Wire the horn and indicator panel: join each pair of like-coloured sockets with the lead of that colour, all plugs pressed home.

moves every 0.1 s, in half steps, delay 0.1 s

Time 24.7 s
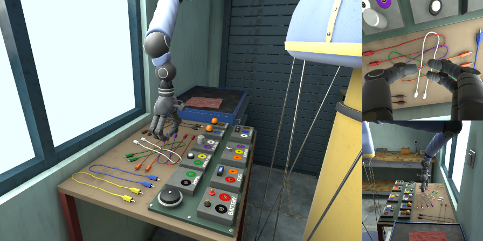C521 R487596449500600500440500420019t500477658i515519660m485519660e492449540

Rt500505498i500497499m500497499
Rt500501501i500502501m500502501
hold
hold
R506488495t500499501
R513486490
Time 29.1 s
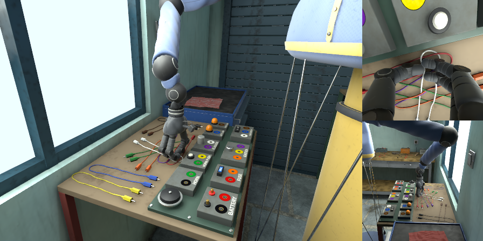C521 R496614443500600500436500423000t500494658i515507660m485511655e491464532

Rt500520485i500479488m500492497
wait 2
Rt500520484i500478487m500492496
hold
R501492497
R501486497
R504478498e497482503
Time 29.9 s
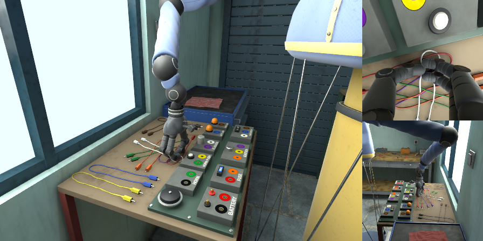C521 R496613443500600500436500424000t500495659i515507661m485508655e491464532

R504472498
R503468497
R505468497
R504470498
R504476498
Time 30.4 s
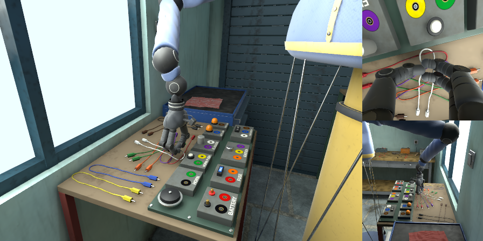C521 R496607442500600500436500423000t500495659i515507661m485508655e490459533

R504482498
R504488498
hold
hold
hold
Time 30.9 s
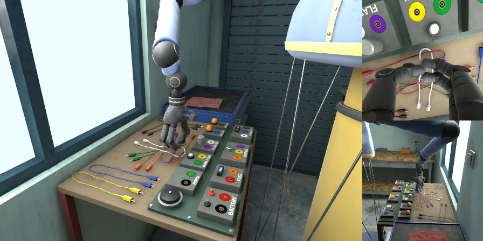C521 R497603442500600500436500424000t500495659i515507661m485508655e490457534

hold
hold
hold
hold
hold
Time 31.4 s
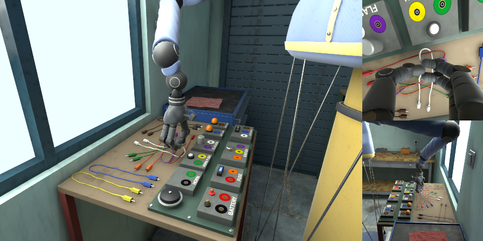C521 R497603442500600500436500424000t500495659i515507661m485508655e490457534

hold
hold
hold
hold
hold
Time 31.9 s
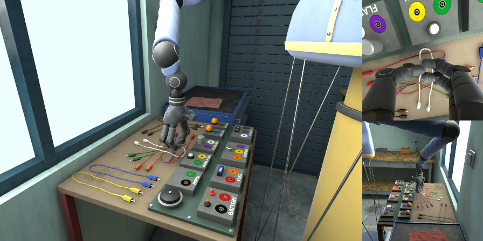C521 R497603442500600500436500424000t500495659i515507661m485508655e490457534

hold
hold
hold
hold
hold
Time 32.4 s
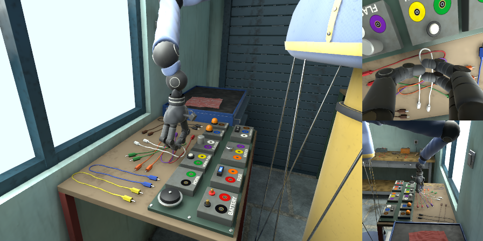C521 R497603442500600500436500424000t500495659i515507661m485508655e490457534

hold
hold
hold
hold
hold
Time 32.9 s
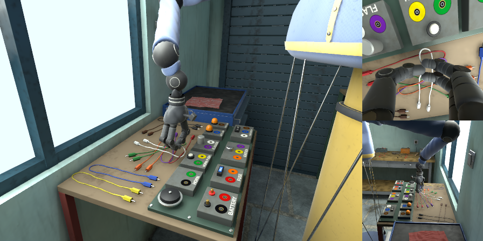C521 R497603442500600500436500424000t500495659i515507661m485508655e490457534

hold
hold
hold
hold
hold
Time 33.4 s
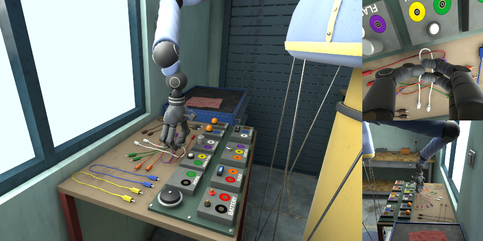C521 R497603442500600500436500424000t500495659i515507661m485508655e490457534

hold
hold
hold
hold
hold
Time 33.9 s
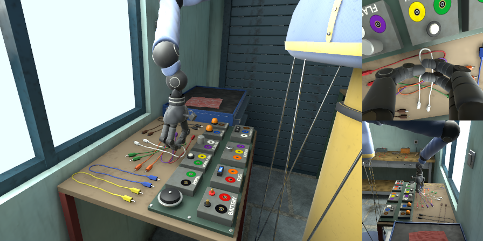C521 R497603442500600500436500424000t500495659i515507661m485508655e490457534

hold
R502484499500498500500
R502468499500496500500
R501446497500496500500e497460508
R501426497500496500500
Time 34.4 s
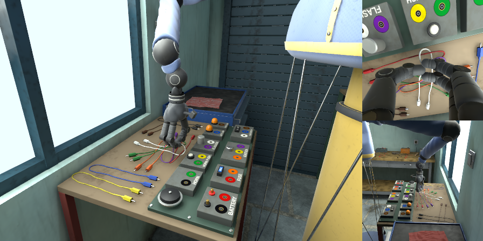C521 R497600443500600500437500423000t500495659i515507661m485508655e490455535

R496410502502496499500
R494402505502496499500e505436520
R488398508502496499500t500520484e507428525
R485400509502496499500e511432528
R481402511502496499500m500492496
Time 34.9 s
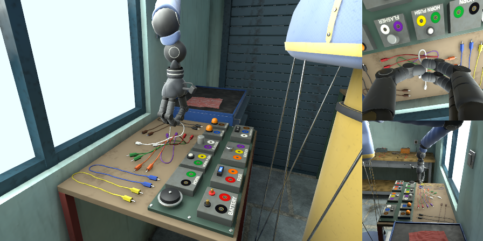C521 R494573444500600500440500420000t500496658i515505660m485508655e491434541

R482402513502496499500t500519485e518434529
R482400513502494499500e522430527
R481402511e522434529
R481402511502496499500t500519484e525442526
R478396510502496499500m500491496e525438526
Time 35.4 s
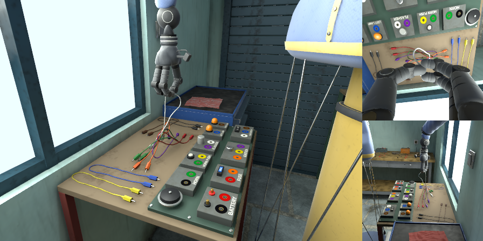C521 R488546448499600500444500417000t500496658i515505660m485508655e497416548

R476408511501496497500e525444521
R469416510500496500500e524444513
R453434504500496500500e515438500
R434452500502496499500e503442483
R417468497502496499500e493472481
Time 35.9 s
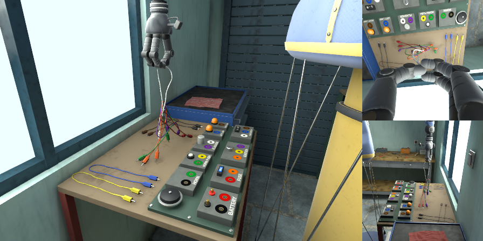C521 R478524451500600500447500415000t500496658i515505660m485508656e501399548

R407482495500496500500e488494479
R405488495501496502500e484496474
R407488495501496502500e479498470
R418486494e481502473
R434490495e484502474
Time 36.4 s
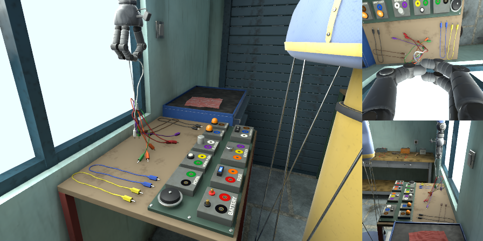C521 R451520450501600500450501413000t500496658i515505660m485508656e497397541

R456494496
R476494496
hold
hold
R504498498
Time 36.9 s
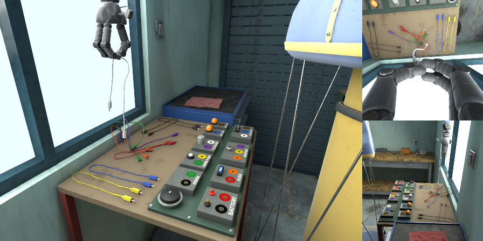C521 R442519450501600500450500413000t500496658i515505660m485508656e495397538

hold
hold
hold
hold
hold
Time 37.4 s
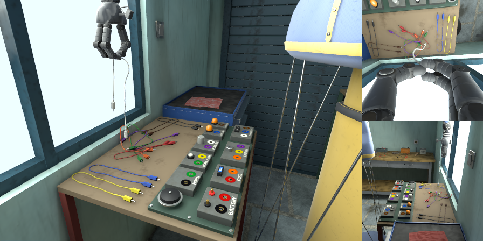C521 R442519450500600500450500413000t500496658i515505660m485508656e495397538

hold
hold
hold
hold
hold
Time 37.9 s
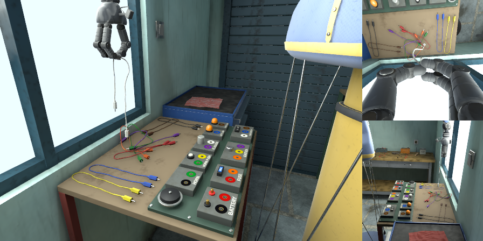C521 R442519450500600500450500413000t500496658i515505660m485508656e495397538

hold
hold
hold
hold
hold
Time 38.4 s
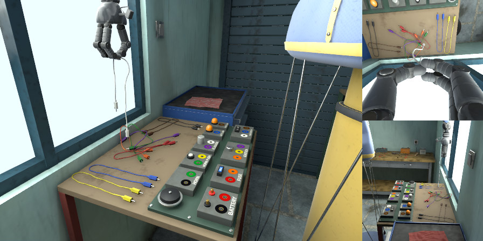C521 R442519450500600500450500413000t500496658i515505660m485508656e495397538

hold
hold
hold
hold
R506496493
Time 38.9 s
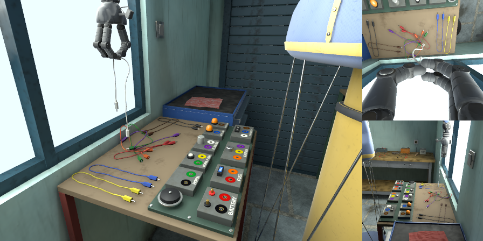C521 R442519450500600500450500413000t500496658i515505660m485508656e495397538

R510496489
R517498483
R522500477
R531502468
R538502463
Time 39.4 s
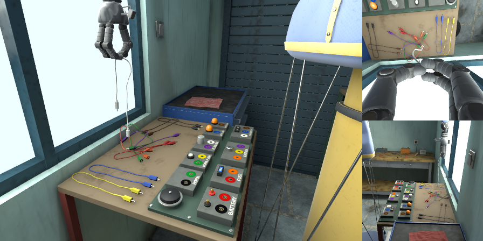C521 R446519446500600500450500413000t500496658i515505660m485508656e494397536

R541502459e489500481
R543502456
R543500456
R543502456
R542502457
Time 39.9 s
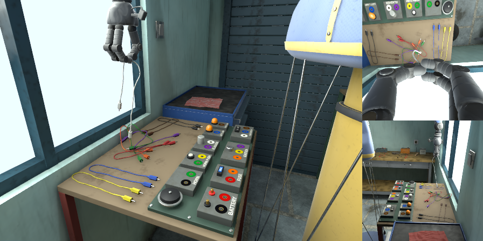C521 R457521435500600500450500413000t500496658i515505660m485508656e490397530

R542502458e487502473
R539502460
R536502464
R529500471
R521500479
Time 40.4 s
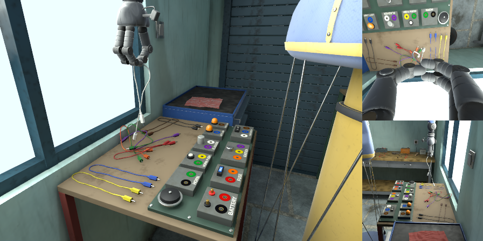C521 R466522425500600500450500413000t500496658i515505660m485508656e487397524

R514498487
R509498491
hold
hold
hold
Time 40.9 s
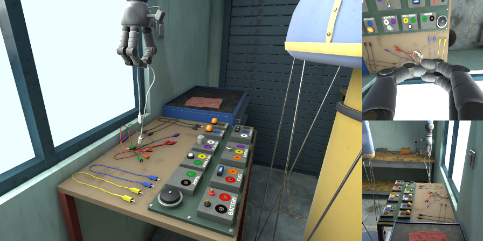C521 R469522422500600500450500413000t500496658i515505660m485508656e486398521

R504502498
R504512498
R504534498
R504556498e489536494
R507570501e489542494
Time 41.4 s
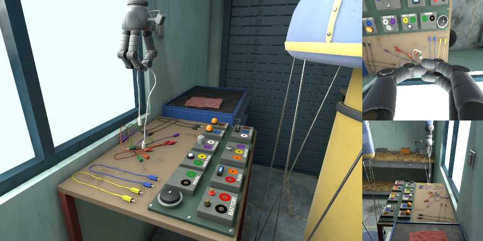C521 R470526422500600500450500413000t500496658i515505660m485508656e485400521

R512572508
R526570519
R538560531
R545558536e508540532
R548558537
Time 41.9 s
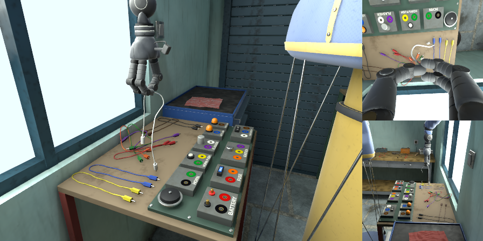C521 R474546426500600500450500413000t500496658i515505661m485508656e484413523

R546558538
R546558538
R545556536e514538535
R545554541
R543544546
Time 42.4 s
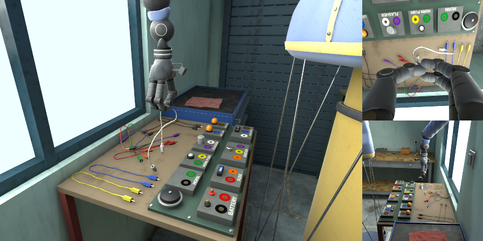C521 R488565439500600500450500413000t500496658i515505660m485508656e487426533

R543536555
R540524563
R541520569
R538524568e562546590
R535530565
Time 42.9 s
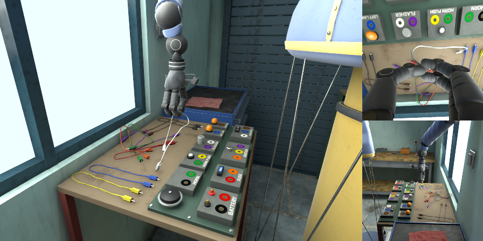C521 R499574456500600500450500413000t500496658i515505661m485508656e499435552

R533538566
R530542561
R529550553
R527556549e543530542
R523562545e537530533
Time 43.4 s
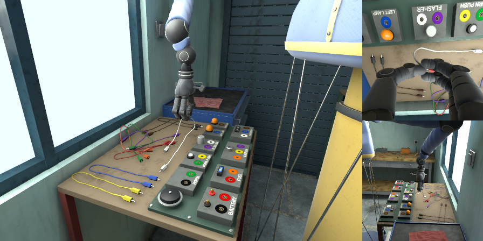C521 R507587474500600500450500413000t500496658i515505660m485508656e512444566

R522566538e533534529
R520570533e529540520
R517572527e525542515
R516562519e528544518
R513548514e534546522
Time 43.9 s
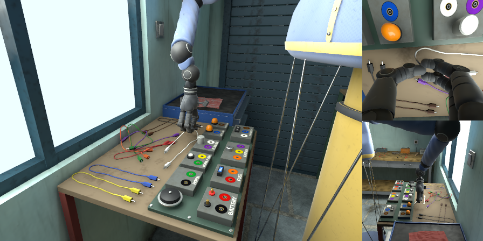C521 R512607484501600501450501413000t500496658i515505660m485508656e519455570

R508524507e532532521
R505508502e523518516
Re513508509
R503498497
hold
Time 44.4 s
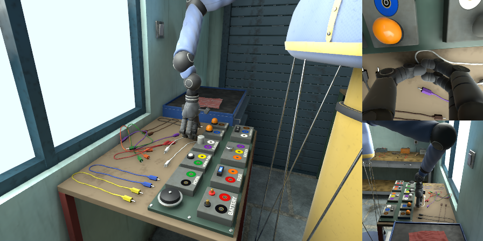C521 R513612485500600500450500413000t500496658i515505661m485508656e523460573

hold
R501496497
R502494499t500510490i500489492m500498499
R502494499t500490498i500508498m500511503
R501494497t500476501i500518499m500521504
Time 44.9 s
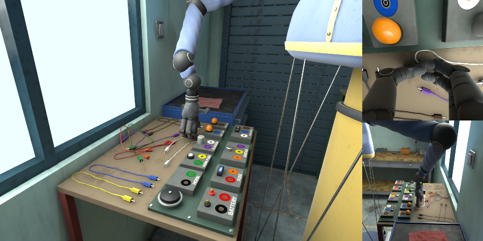C521 R513612485500600500450500413000t500496658i515505660m485508655e523460573

R501494497t500474503i500527501m500524506
R503494497t500474503
R504494498t500486502i500511501m500506501
R502494499t500496500i500503500
R502492499t500503499
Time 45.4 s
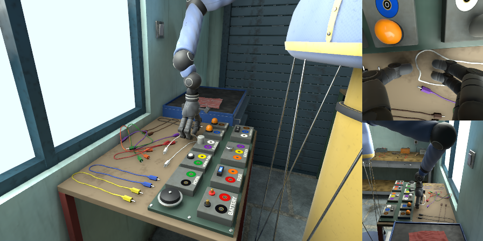C521 R513611485500600500450500413044t500464660i515531660m485531660e523459573

R502490499
R502488499
R503484497
R503478497
R502470499
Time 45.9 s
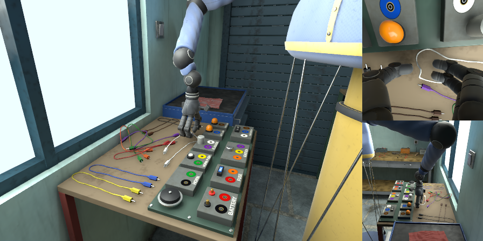C521 R513608485500600500450500413041t500468659i515530660m485531660e524458574

R502458499
R502448499
R504440498e512468516
R501440497e509466514
R503462497e507480510
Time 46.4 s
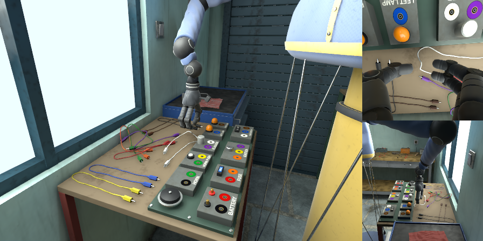C521 R513595485500600500450500413041t500468659i515530660m485531660e526450578

Re504496505
hold
hold
R500484496t500505500i500496500m500496500
R499468489498502501500i500495500m500495500
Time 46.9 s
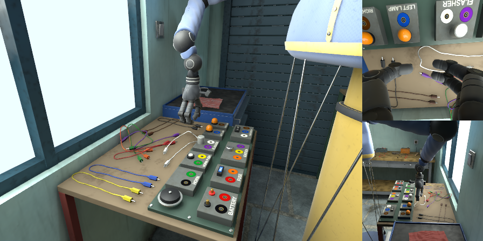C521 R513592485500600500450500413041t500468659i515530660m485531660e526450578

R489460463490510498500t500505500m500495500
R478460433481520493500t500503500i500495501m500495500e496484502
R469476415471530489500i500495501m500495500e500494500
R463496407464536488500t500503500i500496500
R463512407461538487500t500503500
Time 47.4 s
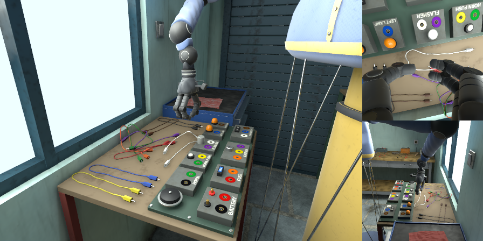C521 R508584472503599486438492422027t500474659i515524661m485523660e525447577

R465520406460538485500t500500499i500498499
R464530409460538485500t500504497i500495498m500495498
R464540409461536487500t500501499i500499499m500499499e508556494
R463550411461534487500t500505499i500496499m500496499e502562486
R462556414464530488500t500500501i500502501m500502501
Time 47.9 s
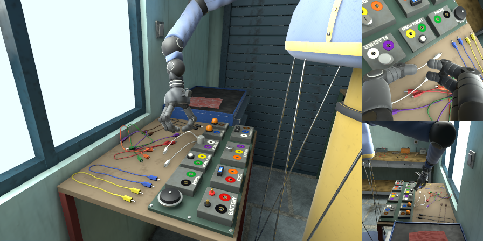C521 R498591445506587452413481454019t500477657i515519659m485519659e525459575

R468564431474520492500
R477564447483512497500
R488542468491508500500t500499501
R498520490
R501508497
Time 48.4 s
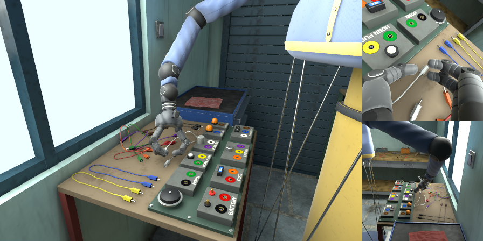C521 R490606428503575434406481473021t500477658i515521660m485521660e522476566

hold
hold
R502500499
hold
hold
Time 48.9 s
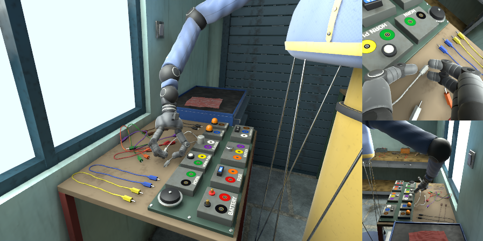C521 R490607428502575434406480474021t500477659i515521660m485521660e522477566

hold
R499508498
R497516499e495506494
R498518496501502502500e494506492
R500516496
